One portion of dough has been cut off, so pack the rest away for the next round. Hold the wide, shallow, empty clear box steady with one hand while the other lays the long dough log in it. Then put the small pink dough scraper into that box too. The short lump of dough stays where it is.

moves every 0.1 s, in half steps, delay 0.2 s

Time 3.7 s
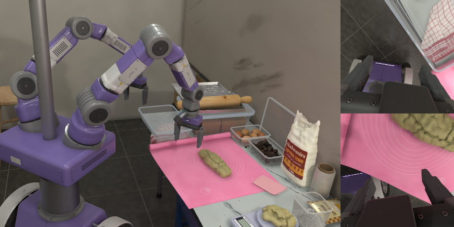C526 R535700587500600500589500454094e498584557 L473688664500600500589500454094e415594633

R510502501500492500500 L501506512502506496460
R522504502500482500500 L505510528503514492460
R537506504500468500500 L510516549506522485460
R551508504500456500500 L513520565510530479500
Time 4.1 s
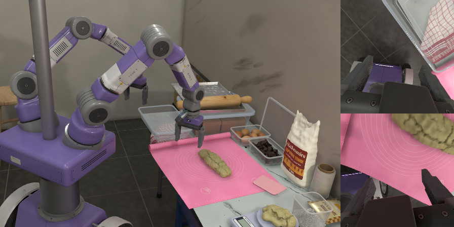C526 R537700588500600500591500458094e498585557 L473689666502600501587498451094e414594634

R559508507500450500500 L515524577509534477466
R563508507500446500500 L515526583511538475500
R563508507500446500500 L515526585511540473500
R563508507500446498500 L517524583511540473500
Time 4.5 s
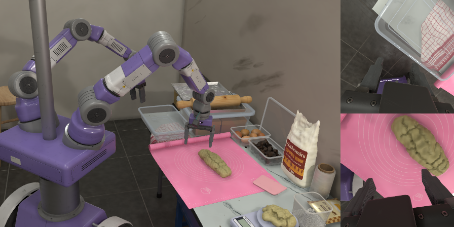C526 R549702589500600500600500491094e504590557 L476694681518598505572490431050e410599642

R561508507500448498500 L517524577511538475500
R555508506500454500500 L514522569509534477500
R543506505500464500500 L510514551506524481500
R527504505500476498500 L506510534505516487500
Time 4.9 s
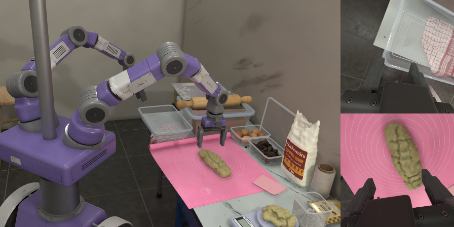C526 R562704591500600500595500531094e511599558 L480699698539592504546485412050e403611656

R512502501500488498500 L504504516503508494500
hold
hold
hold
